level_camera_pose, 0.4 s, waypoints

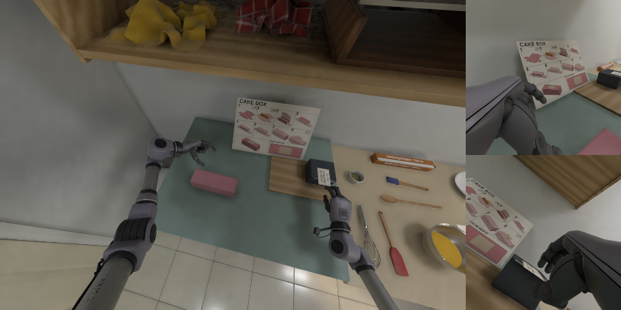R 428 690 234, 17 61 77, 13 -79 60, 25, tips 16 30 123, 23 70 125, 5 69 124, -11 40 64, -27 38 58. L -121 637 402, 59 79 -20, -51 16 -85, 52, tips 15 -1 124, 25 -92 125, 5 -44 74, -11 -40 66, -27 -37 60. Base. Head 0 57. Camera 787, 0 84 54, 100 0 0
R607672308517561577513421560025t500500500i500500500m500500500r500500500l500500500 L470659350559579480449516415052t500500500i500500500m500500500r500500500l500500500 B500500500 E500500

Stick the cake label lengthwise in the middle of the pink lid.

R607672309517561577513421560040t500490502i500504500m500505501r500500502l500500502 L470659350559579480449516415051
